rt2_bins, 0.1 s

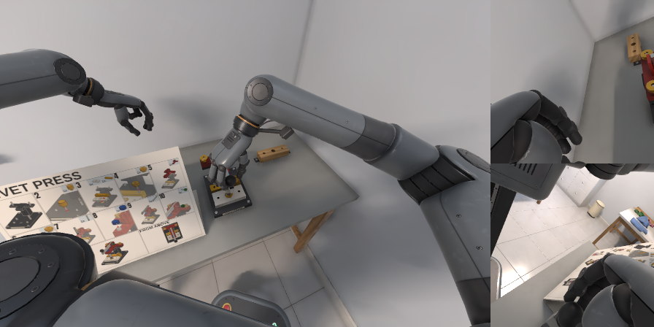R 390 122 983, 0 1 -100, -78 63 0, 35, tips 16 21 123, 26 73 125, 6 73 125, -13 41 63. L 482 451 1031, 0 0 -100, -94 33 0, 19, tips 17 -29 123, 25 -65 124, 6 -65 125, -13 -40 66. Base. Head 14 46. Camera 129 19 1334, 67 17 -72, 24 -97 0

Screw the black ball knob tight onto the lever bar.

0 128 128 128 128 128 149 175 129 130 128 128 126 128 128 126 128 128 128 128 128 128 128 128 128 128 204 128 128 128 128 128 128 128 128 128 128 128 128 128 128 128 128 128
